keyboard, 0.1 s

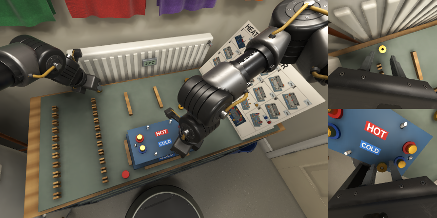R 121 535 148, 0 100 0, 55 0 83, 36. L -232 553 390, 8 92 39, 98 0 -20, 46. Base. Camera 638, 10 87 48, 99 -12 0

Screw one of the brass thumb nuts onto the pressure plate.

R> q1
